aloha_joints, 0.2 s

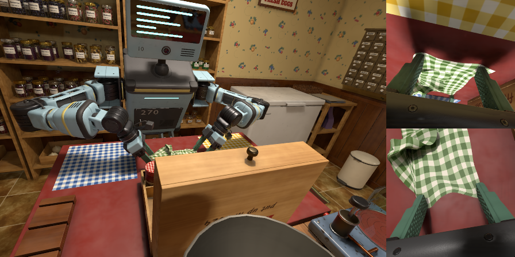R joints 115 49 -79 119 -81 64 -21, 457 -92 16, 2 56 -83, 100 -4 0, 70. L joints 113 52 -77 118 -78 66 -28, 458 112 16, 0 -57 -82, 100 -1 0, 73. Torso joints 311. Base. Camera 1062 -180 468, -83 34 -45, 33 94 11
[1.973, 0.900, -1.348, 2.055, -1.360, 1.150, -0.483, 0.66, 2.001, 0.855, -1.382, 2.072, -1.415, 1.118, -0.365, 0.64, 0.311, 0.000, 0.000, 0.000]

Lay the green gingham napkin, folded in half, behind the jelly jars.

[1.970, 0.896, -1.365, 2.037, -1.386, 1.166, -0.489, 0.66, 1.998, 0.851, -1.401, 2.054, -1.438, 1.136, -0.370, 0.64, 0.310, 0.000, 0.000, 0.000]
